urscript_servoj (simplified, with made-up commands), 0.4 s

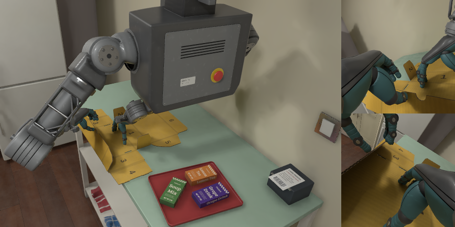R joints 35 11 -95 94 -6 -76 97, 351 108 16, 3 12 -99, 100 7 4, 96, tips 15 -11 123, 21 103 125, 8 106 125, -12 104 122. L joints -18 49 -16 102 126 -32 -82, 398 212 83, 18 -56 -81, -65 55 -52, 36, tips 16 -23 125, 21 -75 125, 4 -74 125, -12 -75 122. Torso joints 615. Base. Camera -739 480 865, 73 -43 -53, -48 -87 5
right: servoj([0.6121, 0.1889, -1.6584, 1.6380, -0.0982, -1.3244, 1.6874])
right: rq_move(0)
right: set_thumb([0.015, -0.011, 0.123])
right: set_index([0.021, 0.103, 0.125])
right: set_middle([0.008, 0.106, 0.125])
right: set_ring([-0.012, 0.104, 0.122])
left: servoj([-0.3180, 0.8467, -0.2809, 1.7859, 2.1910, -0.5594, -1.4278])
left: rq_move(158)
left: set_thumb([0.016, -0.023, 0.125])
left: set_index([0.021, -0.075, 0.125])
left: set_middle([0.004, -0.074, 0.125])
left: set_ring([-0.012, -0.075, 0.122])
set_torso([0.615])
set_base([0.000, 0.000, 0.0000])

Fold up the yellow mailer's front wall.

right: servoj([0.5944, 0.1854, -1.6693, 1.5931, -0.1013, -1.2857, 1.7064])
right: rq_move(27)
right: set_thumb([0.022, -0.006, 0.124])
right: set_middle([0.006, 0.100, 0.127])
left: servoj([-0.5381, 0.9464, -0.0598, 1.8613, 2.2848, -0.7661, -1.6185])
left: rq_move(59)
left: set_thumb([0.016, -0.001, 0.124])
left: set_index([0.021, -0.090, 0.125])
left: set_middle([0.004, -0.089, 0.125])
left: set_ring([-0.012, -0.090, 0.122])
set_base([0.000, 0.000, 0.0007])
